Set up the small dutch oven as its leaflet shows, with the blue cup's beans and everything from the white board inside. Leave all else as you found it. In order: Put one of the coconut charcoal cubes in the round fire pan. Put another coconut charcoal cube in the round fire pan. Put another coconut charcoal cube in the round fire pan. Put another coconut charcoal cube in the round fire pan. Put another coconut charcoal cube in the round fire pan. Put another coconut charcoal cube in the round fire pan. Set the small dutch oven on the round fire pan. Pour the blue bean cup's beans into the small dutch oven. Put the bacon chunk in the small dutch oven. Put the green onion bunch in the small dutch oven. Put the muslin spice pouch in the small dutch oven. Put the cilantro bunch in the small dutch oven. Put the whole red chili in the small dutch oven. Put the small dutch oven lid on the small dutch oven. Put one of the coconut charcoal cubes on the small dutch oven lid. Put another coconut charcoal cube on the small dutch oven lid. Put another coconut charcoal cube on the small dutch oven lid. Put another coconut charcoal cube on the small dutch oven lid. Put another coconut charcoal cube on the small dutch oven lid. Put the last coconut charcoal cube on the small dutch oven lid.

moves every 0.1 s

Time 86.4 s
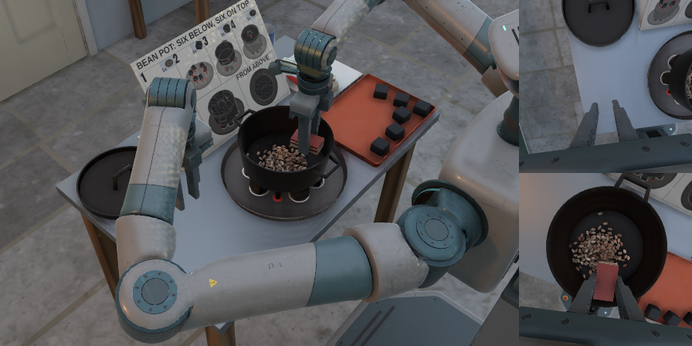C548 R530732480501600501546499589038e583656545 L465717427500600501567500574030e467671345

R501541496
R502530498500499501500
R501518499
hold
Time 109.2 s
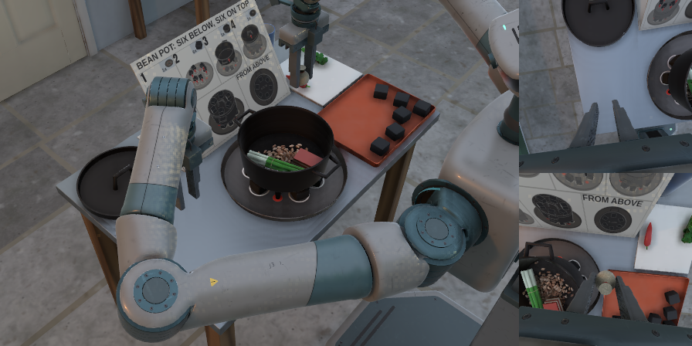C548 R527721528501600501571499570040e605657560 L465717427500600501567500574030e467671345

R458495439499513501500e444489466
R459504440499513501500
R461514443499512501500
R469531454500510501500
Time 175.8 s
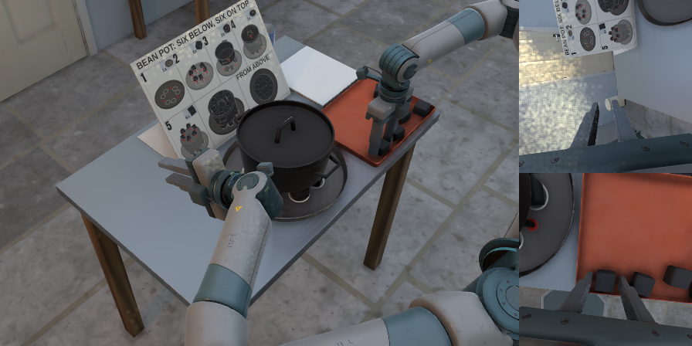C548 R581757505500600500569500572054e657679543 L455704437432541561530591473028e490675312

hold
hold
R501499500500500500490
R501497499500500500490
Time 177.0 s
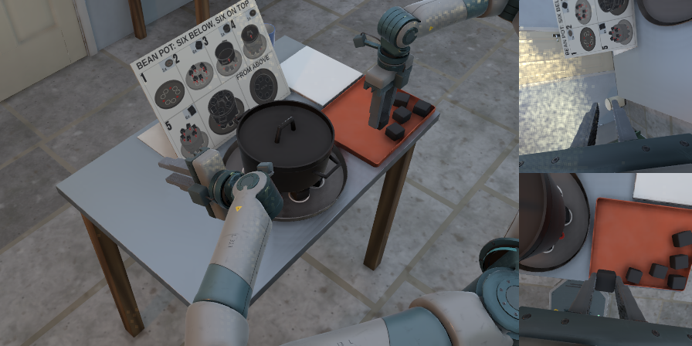C548 R575731505500600500569500573037e653665541 L455704437432540561530591473028e490675312

R459442495500499500500
R452448495
R446456494
R440465494501499501500
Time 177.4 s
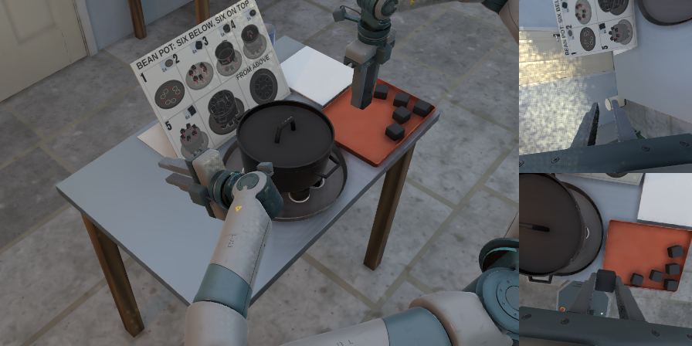C548 R561714504501600499568500573037e639657535 L455704437432541561530591473028e490675312

R436474493e441484472
R433482493501499501500e438488468
R431489493
R430495494
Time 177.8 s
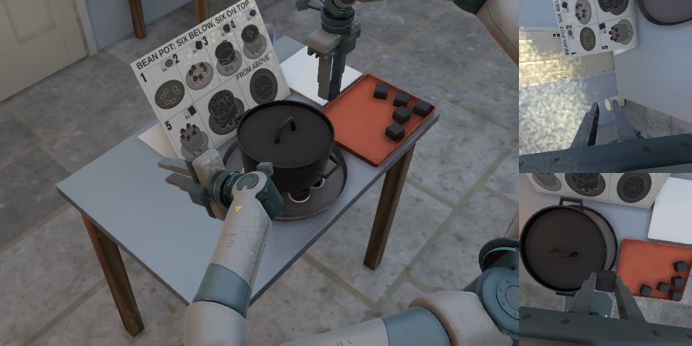C548 R540707501501600500567500574037e620652526 L455704437432540561530591473028e490675312

R429500494
R430504494
R432512494501499501500
R437521495
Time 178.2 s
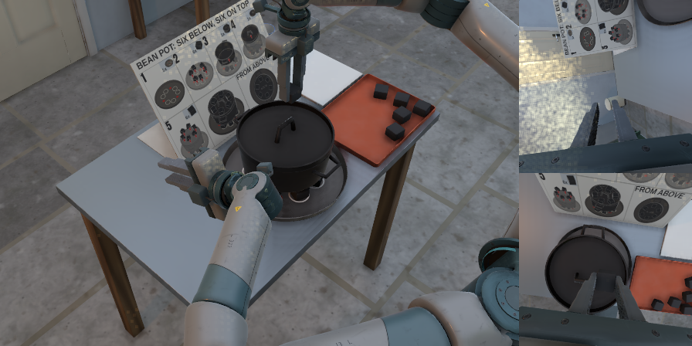C548 R518707499501600499567500574037e600654512 L455704437432541561530591473028e490675312

R450534496
R466543498
R482542500
R493535501
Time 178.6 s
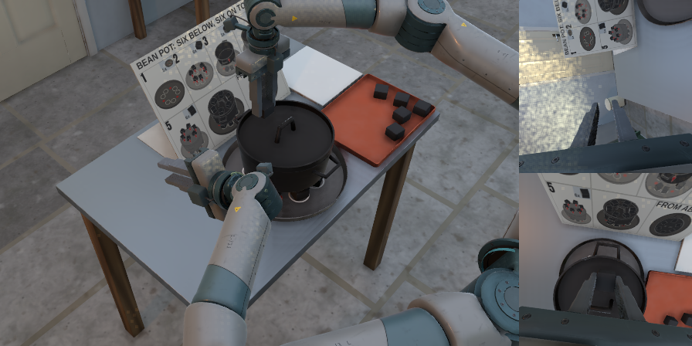C548 R505717498501600500567499575037e589661502 L455704437432541561530591473028e490674312

R499522500
R501511500
hold
hold
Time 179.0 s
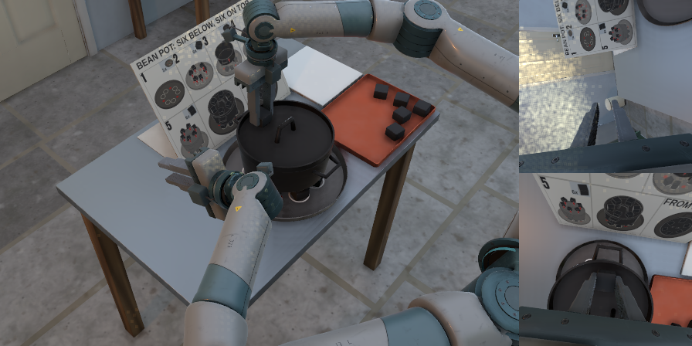C548 R503724498500600500567500575037e588664503 L455704437432540561530591473028e490674312

hold
hold
hold
hold
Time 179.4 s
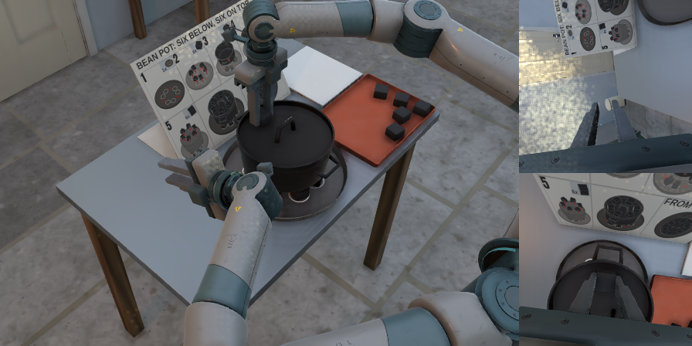C548 R503725498500600500567500575037e588664503 L455704437432540561530591473028e490674312

hold
R502500500
hold
hold
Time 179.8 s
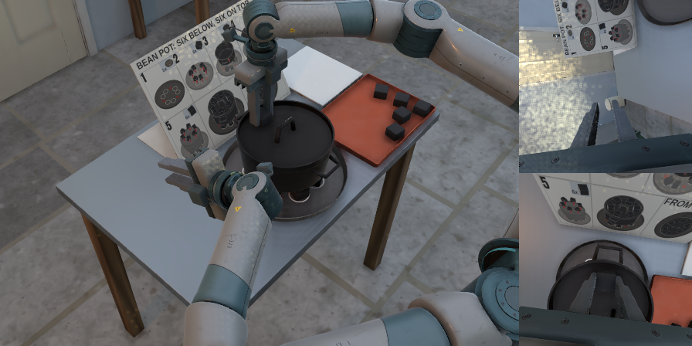C548 R503725498500600500567500575037e588664503 L455704437432540561530591473028e490674312

hold
hold
R502500500500500500517
hold
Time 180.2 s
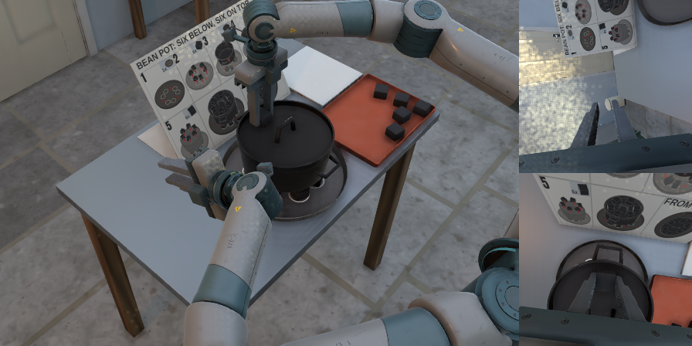C548 R503725498500600500567500575038e588664503 L455704437432540561530591473028e490675312

hold
hold
R502492500
R502481500
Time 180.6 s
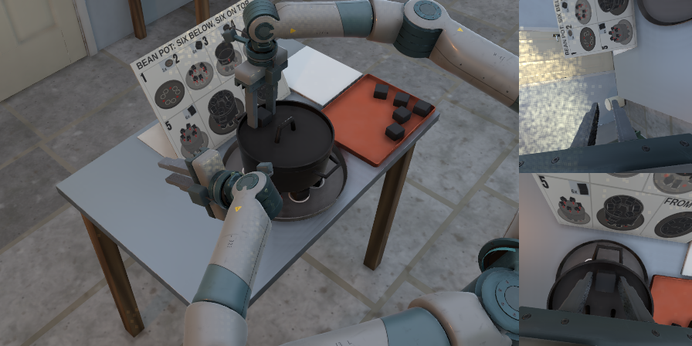C548 R503725498500600500567500575054e588664503 L455704437432541561530591473028e490675312

R510471502
R525464505500501501500
R543467510500502501500
R558475514500503500500
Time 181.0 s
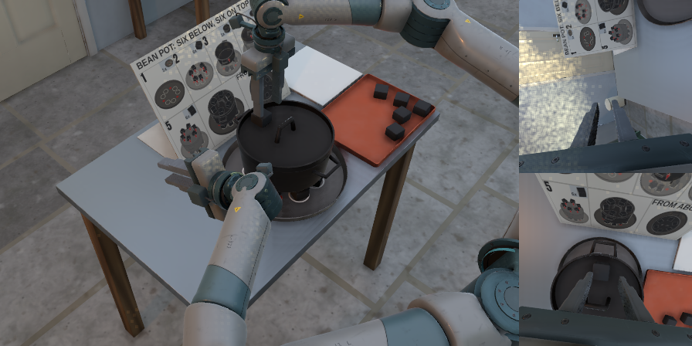C548 R509715499500600500567500574054e594659507 L455704437432540561530591473028e490674312

R568485516500503500500e558487547
R572493516500504500500
R574497516
R574499516499504499500
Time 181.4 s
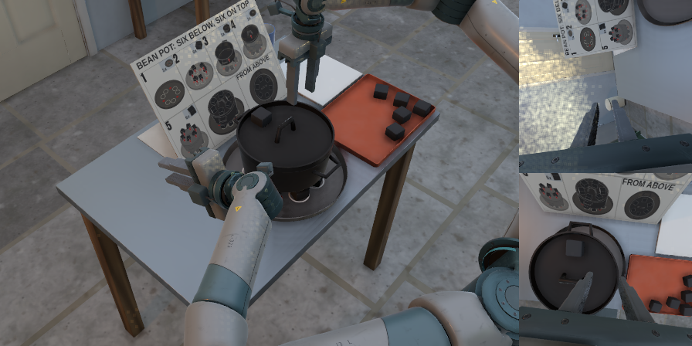C548 R530712504499600501570500572054e613655522 L455704437432540561530591473028e490674312

R574503517499504499500
R574507517499504499500
R573512516499504499500
R571518515499504499500e564512525
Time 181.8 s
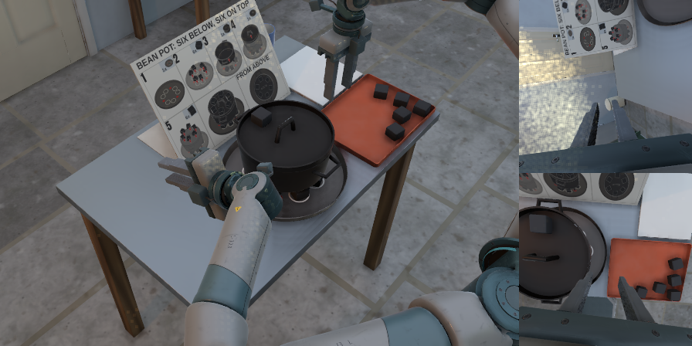C548 R552713510499600501573500569054e634657534 L455704437432540561530591473028e490675312

R569526515499505499500e562515521
R566533514499505499500
R562539514499505499500
R558544513499505499500
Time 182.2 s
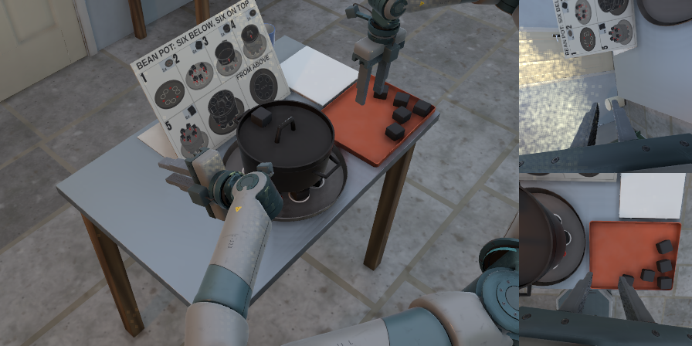C548 R572723515499600501576500565054e654662540 L455704437432541561530591473028e490675312

R554547512500505499500
R549548510500505500500
R543544508500504500500
R534536506500504500500
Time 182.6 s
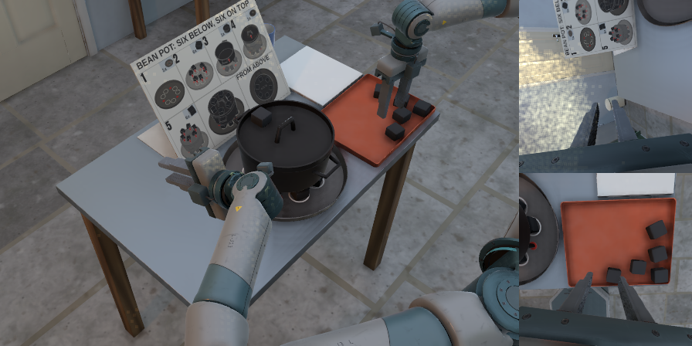C548 R586736518499600501579500561054e670671543 L455704437432540561530591473028e490675312

R523525504e521512501
R513515502
hold
hold
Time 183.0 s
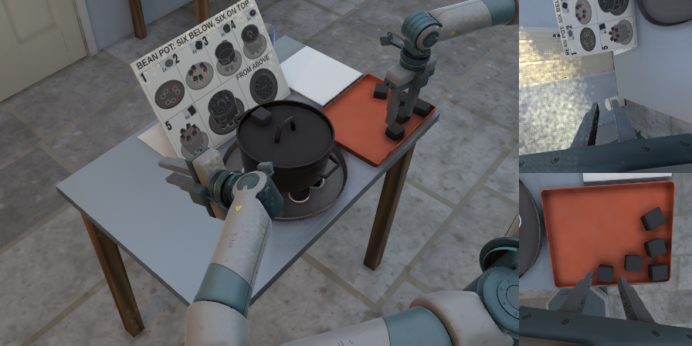C548 R594744520499600501581500559054e676674543 L455704437432540561530591473028e490675312

hold
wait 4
R500498500
hold
hold
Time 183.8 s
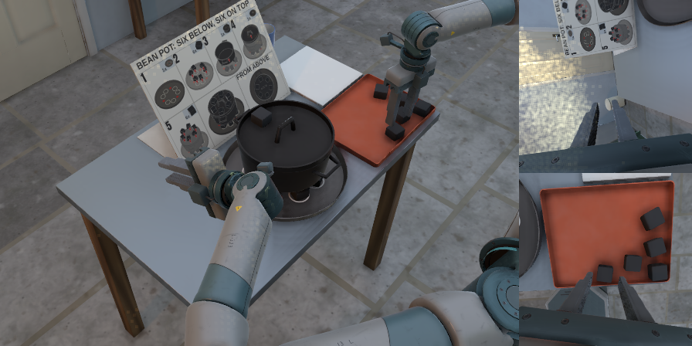C548 R594744520499600501581500559054e676674543 L455704437432541561530591473028e490675312

R500499499
hold
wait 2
R501508499499500500500
R501517499499500499500
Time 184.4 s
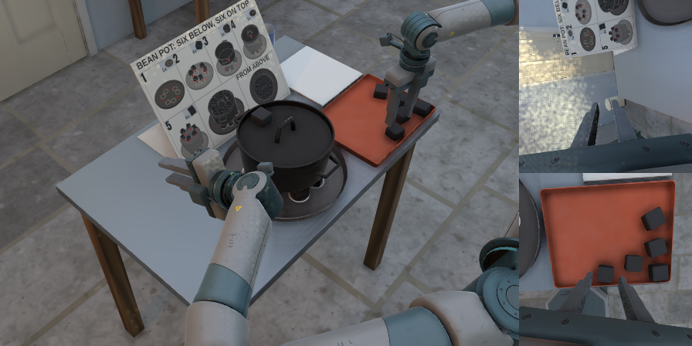C548 R593745520500600500581500559054e675674543 L455704437432540561530591473028e490675312

R502526499
R501529499
R501527499
R501522499
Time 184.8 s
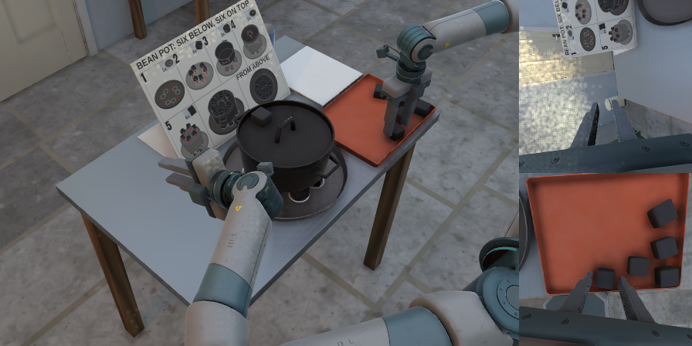C548 R594754520501600500581500559054e674679544 L455704437432541561530591473028e490675312

R501513499
hold
hold
hold
hold
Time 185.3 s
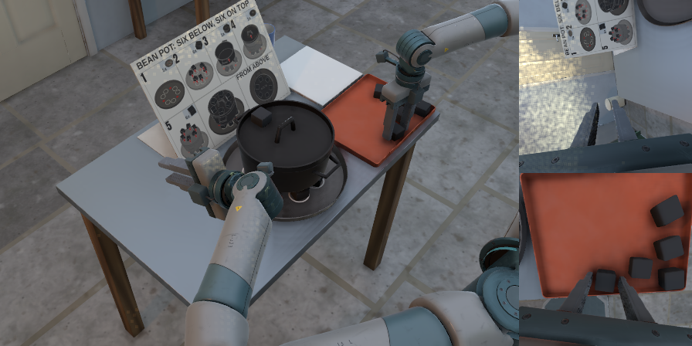C548 R594757519500600500581500559054e674680544 L455704437432540561530591473028e490675312

R501500500500500500460
R501500500500500500460
R501499500500500500460
R501499500500500500490
R501493500500500500490
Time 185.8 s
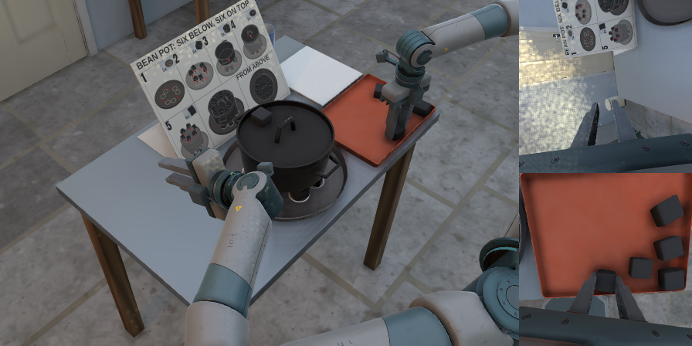C548 R594757520500600500581500559037e674680544 L455704437432540561530591473028e490675312

R500482499500500500490
R498467498e497481499
R495451495500499500500
R489441491500498500500
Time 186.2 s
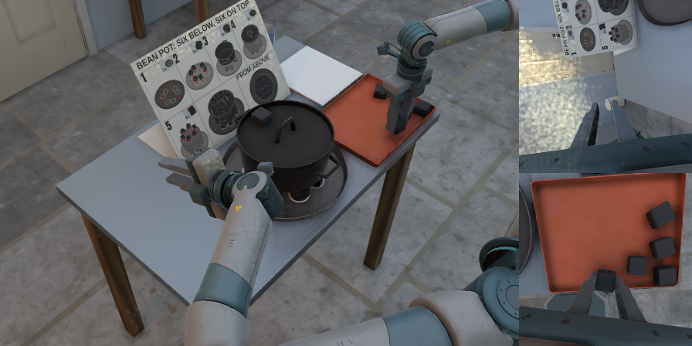C548 R593749519500600500581500559037e674676544 L455704437432541561530591473028e490675312

R481437485500497500500
R473439478500496500500
R467442473500495500500
R461447469500494500500e451468491
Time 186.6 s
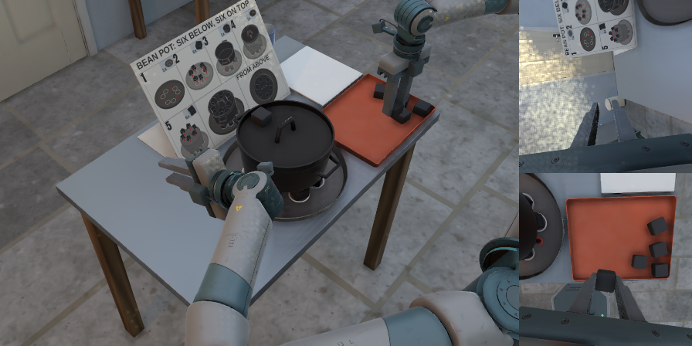C548 R587732515500600500579500562037e665667542 L455704437432540561530591473028e490675312

R457453466500494500500e446469488
R453460463500494500500e440471484
R449467460500495500500e437475481
R446475458500495501500e435480478
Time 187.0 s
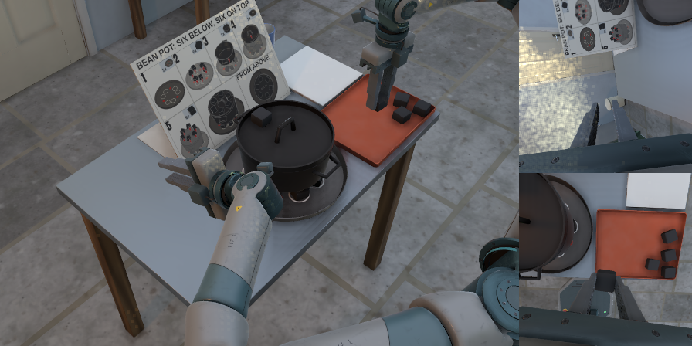C548 R571716503501600500574500567037e648657538 L455704437432541561530591473028e490675312

R444482457500495501500e435485476
R444488456500495501500e435490473
R443494456500496501500e436493470
R443499456500496501500
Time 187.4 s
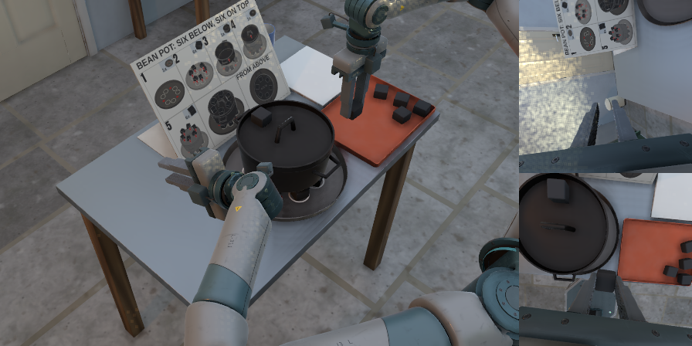C548 R553712489501600500571499571037e627652529 L455704437432541561530591473028e490675312

R443504456500496501500
R448513460500496501500
R457524466
R470532476500498501500
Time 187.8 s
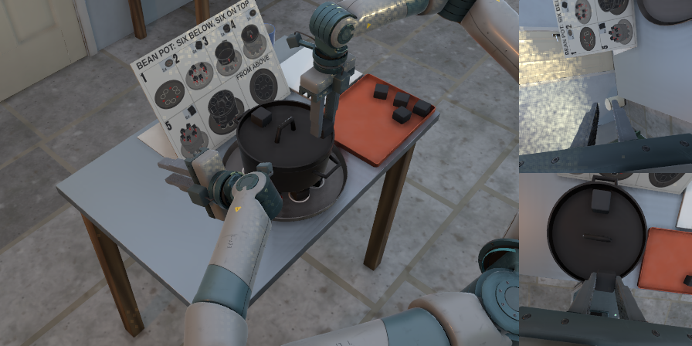C548 R536715476501600500568499574037e609654519 L455704437432541561530591473028e490675312

R483533486
R493526494
R499515498
hold
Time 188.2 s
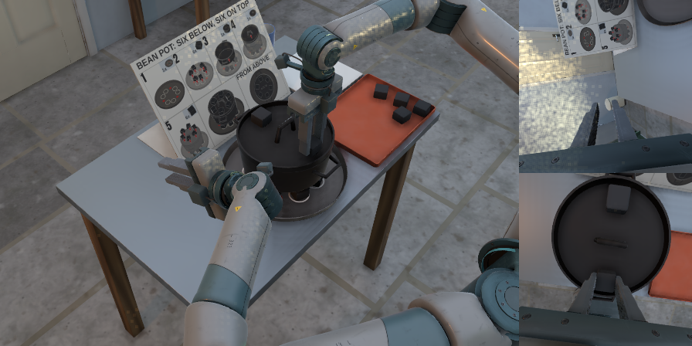C548 R532724473500600500567500574037e604659517 L455704437432541561530591473028e490675312

hold
hold
hold
hold
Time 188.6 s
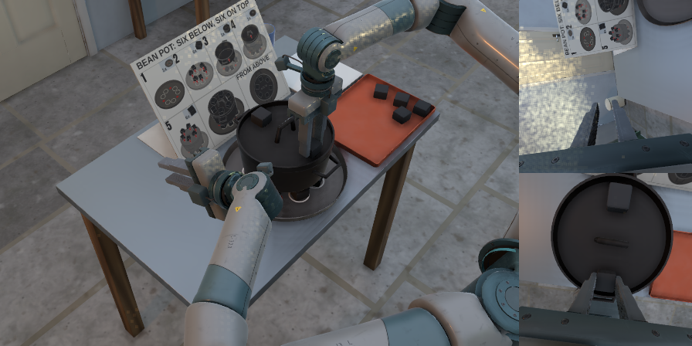C548 R532725472500600500567500574037e604659517 L455704437432540561530591473028e490675312

hold
hold
R502500501
hold
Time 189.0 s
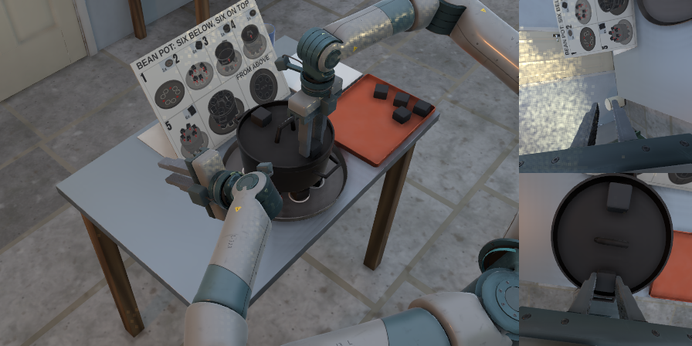C548 R532725472500600500567500574037e604659517 L455704437432540561530591473028e490675312

hold
hold
hold
hold
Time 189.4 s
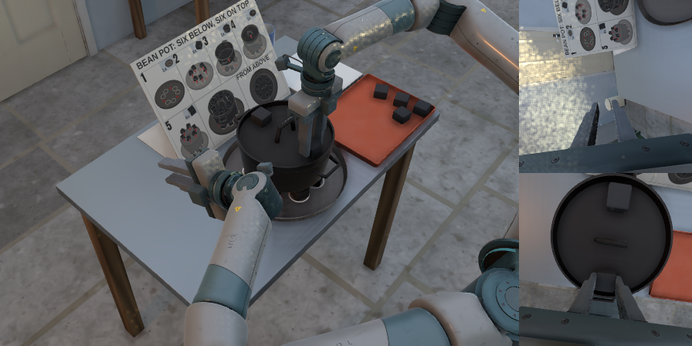C548 R532725473500600500567500574037e604659517 L455704437432540561530591473028e490675312

R502500500500500501517
hold
hold
hold
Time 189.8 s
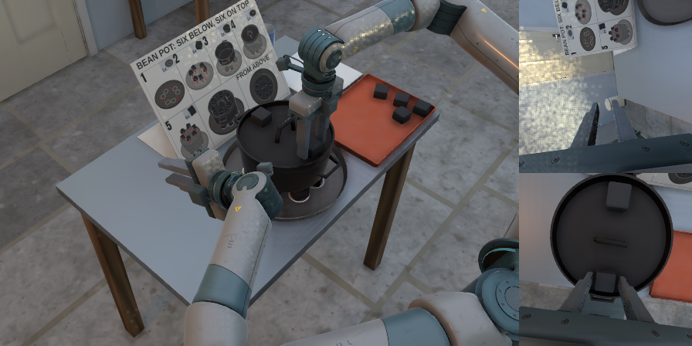C548 R532725473500600500567501574054e605659518 L455704437432541561530591473028e490675312

R501497500
R502488500
R503477502e501485496
R513467510500505500500
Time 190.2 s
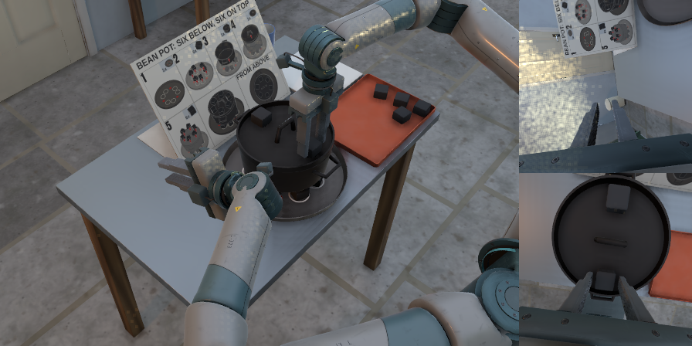C548 R532722473500600500567500574054e605658517 L455704437432541561530591473028e490675312

R525464521500512500500
R539470534500519500500
R548480543500523500500
R553489547500525500500
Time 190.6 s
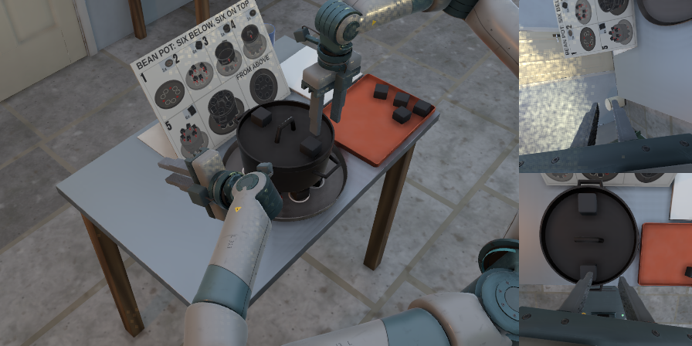C548 R541713481499600500578501562054e616652523 L455704437432540561530591473028e490675312

R555495549500527499500e558497529
R556497549500528499500
R556499549500528499500
R557503549500529500500
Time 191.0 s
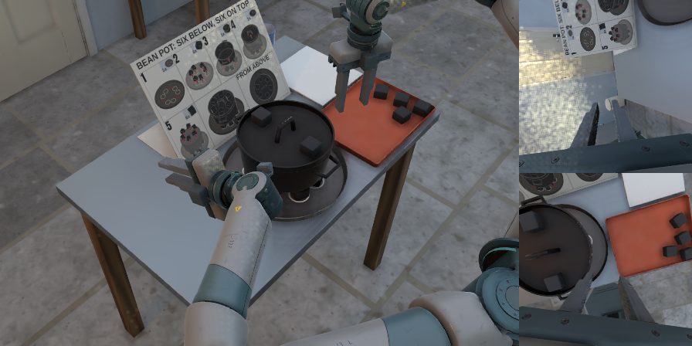C548 R558712497499600500593500537054e635651532 L455704437432540561530591473028e490675312

R556508549500531500500
R555515549500533499500e563511517
R554521547500535499500
R551528545500537499500
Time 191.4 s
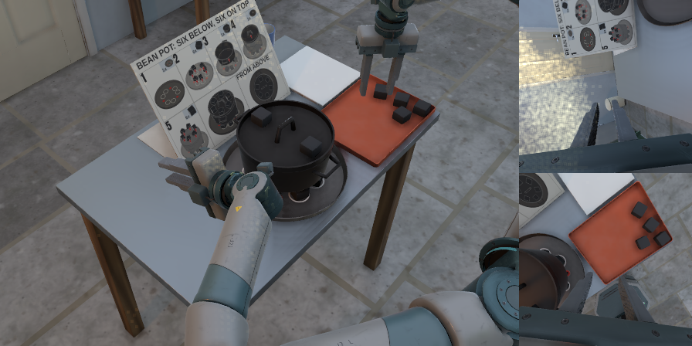C548 R575716513499600500600501502054e656654539 L455704437432540561530591473028e490675312

R549534543500539500500
R547540541500540500500
R544545538500541500500
R541548535500540499500e541524503
